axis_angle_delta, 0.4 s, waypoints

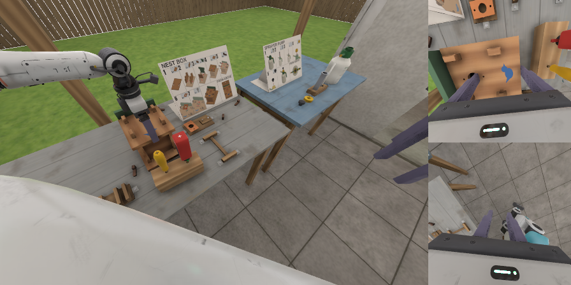R 369 -264 327, 0 0 -100, -95 -32 0, 40. L 449 394 138, 0 0 -100, -59 -80 0, 113. Base. Head 17 52. Camera 142 22 564, 59 18 -78, 29 -96 0

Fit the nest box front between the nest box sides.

right position: 0.0 0.0 0.0; rotation: -0.84 0.46 0.29 0.1
left position: 0.0 0.0 -0.1; rotation: 0.16 -0.28 -0.95 0.4; gripper: 12.8
head: -0.1 0.0
